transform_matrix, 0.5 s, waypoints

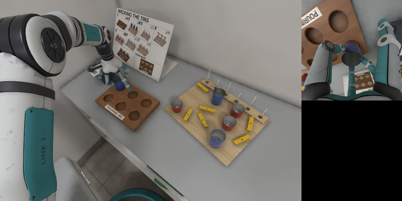R 518 488 86, -1 0 -100, 96 27 -1, 49, tips 0 -33 146, 95 -31 143, 19 26 146, -19 26 146, -95 -31 143. Base. Camera 269 -102 672, 36 49 -80, 69 -71 -12
matrix: -0.268 0.963 -0.005 0.518 0.963 0.268 -0.004 0.488 -0.002 -0.006 -1.000 0.086; gripper: 0.049; thumb: 0.000 -0.033 0.146; index: 0.095 -0.031 0.143; middle: 0.019 0.026 0.146; ring: -0.019 0.026 0.146; little: -0.095 -0.031 0.143
base: 0.000 0.000 0.000

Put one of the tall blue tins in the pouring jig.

matrix: -0.268 0.963 -0.004 0.518 0.963 0.268 -0.003 0.489 -0.002 -0.005 -1.000 0.080; thumb: 0.000 -0.034 0.146; index: 0.094 -0.030 0.143; middle: 0.019 0.027 0.146; ring: -0.019 0.027 0.146; little: -0.094 -0.030 0.143
